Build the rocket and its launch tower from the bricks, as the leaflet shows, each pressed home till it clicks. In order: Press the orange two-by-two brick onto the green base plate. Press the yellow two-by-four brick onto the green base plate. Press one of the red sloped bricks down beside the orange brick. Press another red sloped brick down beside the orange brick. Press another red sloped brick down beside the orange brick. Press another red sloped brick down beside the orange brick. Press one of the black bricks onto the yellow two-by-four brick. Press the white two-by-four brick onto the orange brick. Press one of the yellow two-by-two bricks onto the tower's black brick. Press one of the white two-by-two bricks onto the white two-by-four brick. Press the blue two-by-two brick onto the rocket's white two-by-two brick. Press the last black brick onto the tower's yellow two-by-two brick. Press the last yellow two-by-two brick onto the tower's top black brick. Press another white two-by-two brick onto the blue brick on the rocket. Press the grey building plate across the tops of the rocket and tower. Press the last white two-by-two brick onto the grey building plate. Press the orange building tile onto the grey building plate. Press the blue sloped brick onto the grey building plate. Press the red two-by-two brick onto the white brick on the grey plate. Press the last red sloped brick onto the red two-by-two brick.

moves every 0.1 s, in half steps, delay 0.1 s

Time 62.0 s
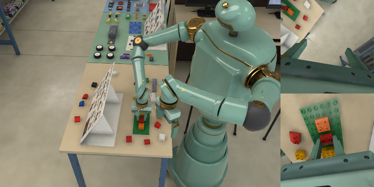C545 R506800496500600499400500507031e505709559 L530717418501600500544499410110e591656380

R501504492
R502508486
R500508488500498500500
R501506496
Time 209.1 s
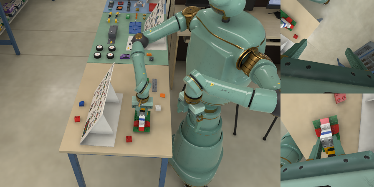C545 R507781488500600499400500506031e504704557 L554717425501600500547500411110e621661399

R497498504
R498498502
R499498496
R504498497
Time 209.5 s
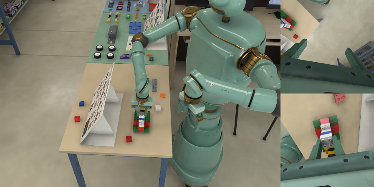C545 R506781488500600499400500507031e504703557 L554717425501600500547500411110e621661399

R506500501
R503510504
R498518502
R498512500
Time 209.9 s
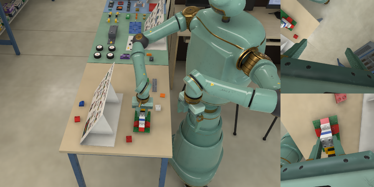C545 R507782488500600500400500506031e504704557 L554717425500600500547500411110e621661399

hold
R500492500
R500486502
R500488502
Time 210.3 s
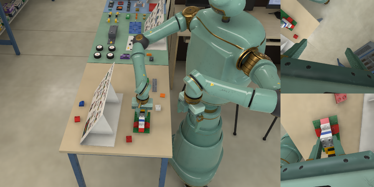C545 R506783488500600499400500506031e504705557 L554717425501600500547500411110e621661399

hold
hold
R502486500
R502476500
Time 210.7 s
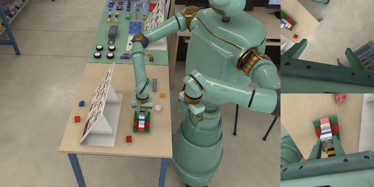C545 R506782488500600500400500507031e504704557 L554717425501600500547500411110e621661399

R500482500
hold
R500498502
hold
hold
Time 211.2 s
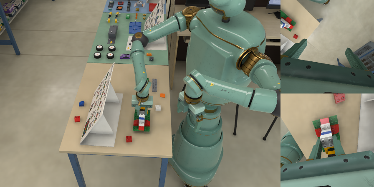C545 R506779488500600499400500506031e503702557 L554717425501600500547500411110e621661399

R500510500
R500520500
R502520500
R502514500
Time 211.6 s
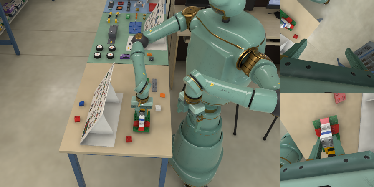C545 R506782488500600500400500507031e504704557 L554717425501600500547500411110e621661399

R500510502
R500506502
hold
R502500500
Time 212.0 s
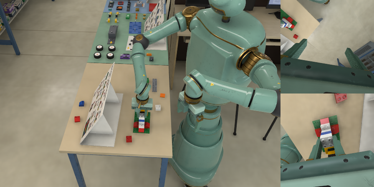C545 R506784488500600500400500506031e505705557 L554717425500600500547500411110e621661399

hold
hold
hold
R500502500500500500516
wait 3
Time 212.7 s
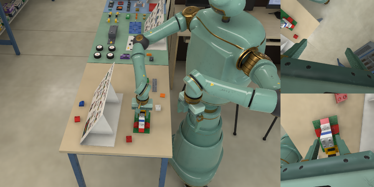C545 R506784488500600500400500506047e505705556 L554717425501600500547500411110e621661399

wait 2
R500482502
R500454502
R507446523
R518462562
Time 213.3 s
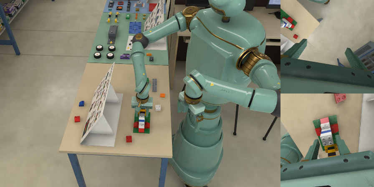C545 R506780488500600500400500506047e504703557 L554717425501600500547500411110e621661399

R523484596
R527500609
R529510609
R529514609
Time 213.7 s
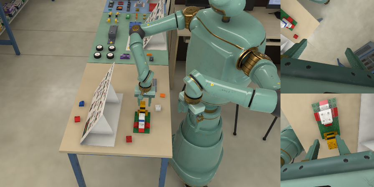C545 R510775505499600499400499506047e499699574 L554717425500600500547500411110e621661399

R529518609
R529522609
R529524609
R529524607502498498500
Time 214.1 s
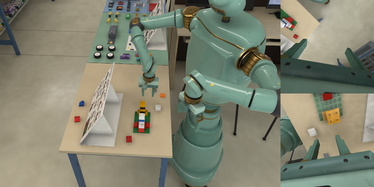C545 R516779528499600499400499506047e500699594 L554717425500600500547500411110e621661399

R529526607
R528526605
R528526605
R528526605
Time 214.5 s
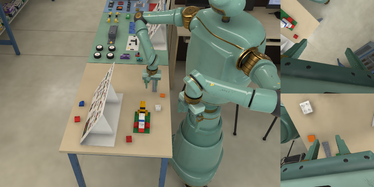C545 R522784550500600500400500506047e507699615 L554717425500600500547500411110e621661399

R526528601
R525532594
R520536572
R512542543
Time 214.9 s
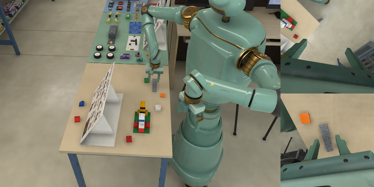C545 R527791572500600500400500506047e518697632 L554717425500600500547500411110e621661399

R504536518
R501518506
R500504502
hold
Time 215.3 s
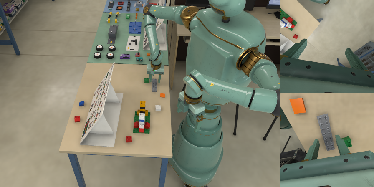C545 R528798578500600500400500506047e520698634 L554717425501600500547500411110e621661399

hold
R500510500
R502522500
R502532500
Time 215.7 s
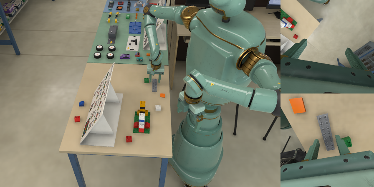C545 R528798578500600500400500506047e520699634 L554717425500600500547500411110e621661399

R502536500498502500500
R500528502
R500516500500500500500
R500508500
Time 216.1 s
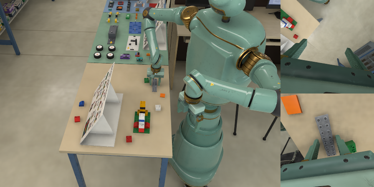C545 R529805578500600500400500507047e519702631 L554717425501600500547500411110e621661399

hold
hold
R500500500500500500473
hold
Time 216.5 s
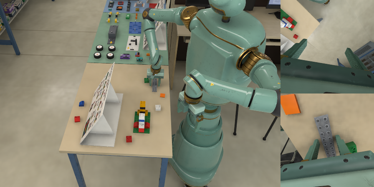C545 R529806578500600500400500506047e519703631 L554717425500600500547500411110e621661399

R500498500
hold
hold
hold
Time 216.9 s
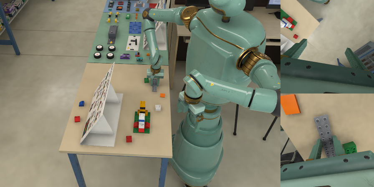C545 R528806578500600500400500506031e519703631 L554717425500600500547500411110e621661399

R500496500
R502478500
R499458494
R496444468
R490440441
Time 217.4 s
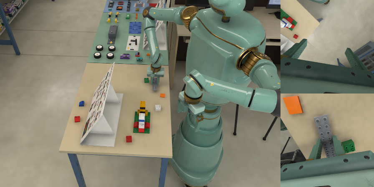C545 R528802577500600500400500506031e519701632 L554717425501600500547500411110e621661399

R485442421e459496453
R484448413500500500500e453500436
R484450409
R486450409
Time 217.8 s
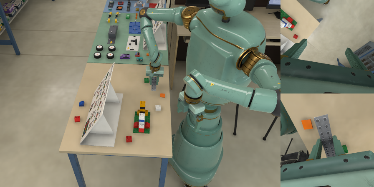C545 R526790562500600500400500506031e512700624 L554717425501600500547500411110e621661399

R486450409
R484452409
R484458407
R483462403
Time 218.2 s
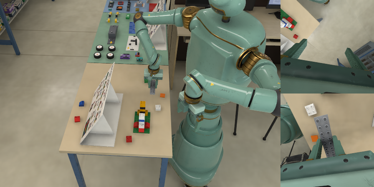C545 R523779543500600500400500506031e504699608 L554717425501600500547500411110e621661399

R482470399
R482476399
R482480399
R483486401
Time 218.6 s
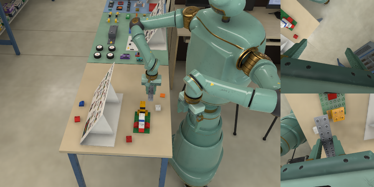C545 R519773522500600500400500506031e499698588 L554717425501600500547500411110e621661399

R484496407498500502500
R487506417
R491526451
R497538480
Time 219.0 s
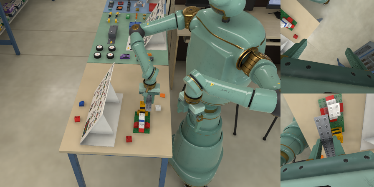C545 R516771502500600500400500506031e499699570 L554717425501600500547500411110e621661399

R500530498
hold
hold
hold
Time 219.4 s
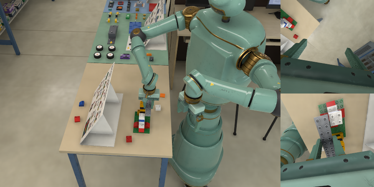C545 R515777499500600500400500506031e501702567 L554717425501600500547500411110e621661399

R484502502
R468504504500502500500
R460506505500502498500
R464506505
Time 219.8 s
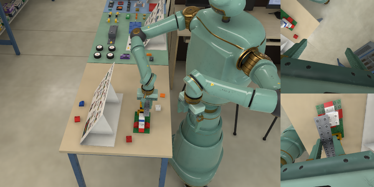C545 R512777499500600500400500507031e501702568 L554717425500600500547500411110e621661399

R478504503
R492504501
R500504502
R502504502
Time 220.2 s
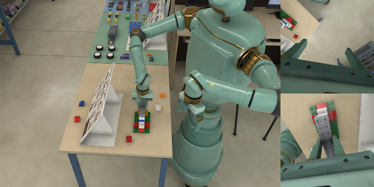C545 R507779500501600499400501507031e500702569 L554717425500600500547500411110e621661399

R500504502
R500504500
hold
R502506500
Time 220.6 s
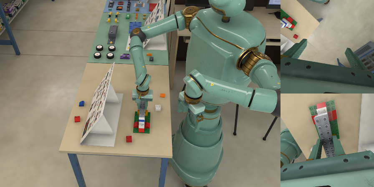C545 R507779500501600500400501507031e501703569 L554717425500600500547500411110e621661399

R502516500
R502528500
R502528502
hold
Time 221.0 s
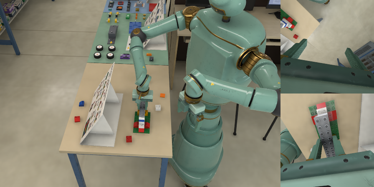C545 R507781500500600499400500507031e501703569 L554716425500600500547500411110e621661399

R500512502
R502504502
R502502502
hold
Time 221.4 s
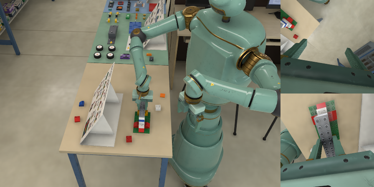C545 R507781500500600499400500507031e501703569 L554717425501600500547500411110e621661399

hold
R502500502500500500516
hold
R500500500
hold
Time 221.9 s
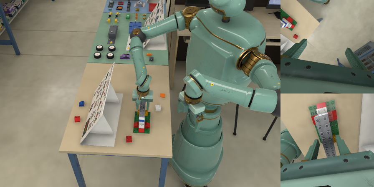C545 R507781500500600499400500507047e501703569 L554717425501600500547500411110e621661399

hold
hold
R500484500
R500456500
R516446516500498500500
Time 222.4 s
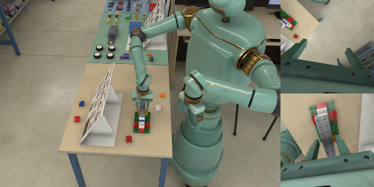C545 R507778500500600499400500507047e501703569 L554717425501600500547500411110e621661399

R546460544500496500500
R567488566502496500500
R574514573502494500500
R572540569502494500500
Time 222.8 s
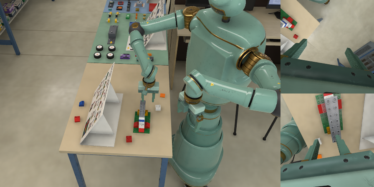C545 R517772510500600499400500504047e499698576 L554717425500600500547500411110e621661399

R563560560502494500500
R551572550
R540578539500496498500
R528574527500496498500
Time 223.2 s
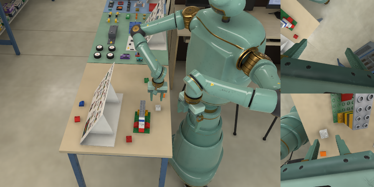C545 R529786521500600500400500500047e501705583 L554717425500600500547500411110e621661399

R514564512500496500500
R504544503
R500520500
hold
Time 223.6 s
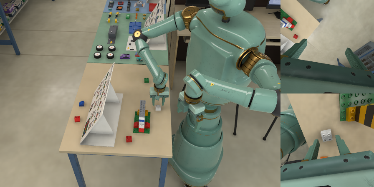C545 R532798524500600500400500498047e504713584 L554717425500600500547500411110e621661399

hold
hold
R502510500500502500500
R504520499
R504524499500502500500
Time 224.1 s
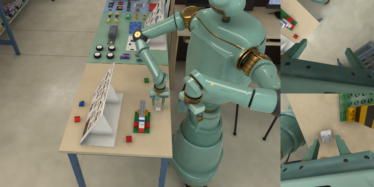C545 R532799524500600500400500499047e504714584 L554717425500600500547500411110e621661399

R502522500
R500518500
R500514500
hold
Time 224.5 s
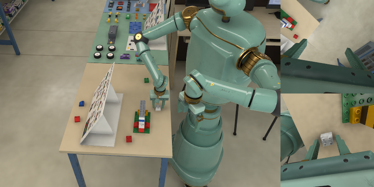C545 R532803524500600500400500500047e505717583 L554717425500600500547500411110e621661399

R500502500
R500500500500500500472
hold
hold
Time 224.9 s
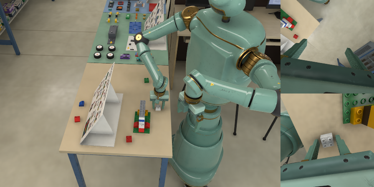C545 R532804524500600500400500500045e506718583 L554717425500600500547500411110e621661399

hold
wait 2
R500496502
R500476500
R497450496500502500500
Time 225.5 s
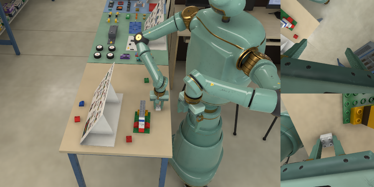C545 R532804524500600500400500500031e506717583 L554717425501600500547500411110e621661399

R488428483
R478412469500504500500
R470408458
R465410450500504500500
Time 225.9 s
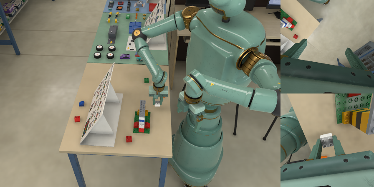C545 R529790520500600500400500501031e502710582 L554717425500600500547500411110e621661399

R458420439
R450432430502504500500
R443448421
R440466417500504502500
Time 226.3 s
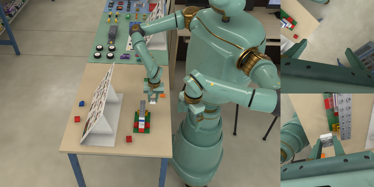C545 R521773508500600500400500504031e499700574 L554717425501600500547500411110e621661399

R440484417498504502500
R448498426
R465522452498502502500
R485540480498502502500
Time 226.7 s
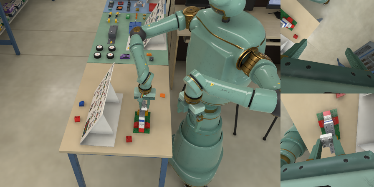C545 R509769490500600501400500506031e501697560 L554717425501600500547500411110e621661399

R496532497
hold
hold
hold
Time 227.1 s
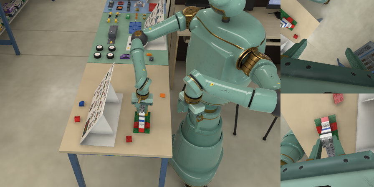C545 R506774488500600500400500507031e503700557 L554717425501600500547500411110e621661399

R502506502500500498500
R502512502
R500510502498500498500
R500506502
